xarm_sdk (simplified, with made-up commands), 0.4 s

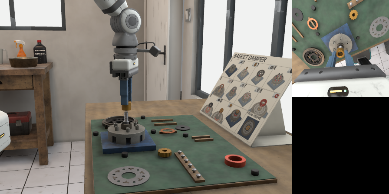R 481 256 969, 0 0 -100, -23 -97 0, 27. Base. Camera 522 -593 1155, 2 98 -21, 100 -2 0
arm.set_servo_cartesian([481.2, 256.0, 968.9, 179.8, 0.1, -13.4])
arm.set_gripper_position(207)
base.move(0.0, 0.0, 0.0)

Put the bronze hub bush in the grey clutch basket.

arm.set_servo_cartesian([479.8, 255.6, 939.9, 179.8, 0.1, -13.4])
arm.set_gripper_position(0)
base.move(0.2, 0.0, 0.0)
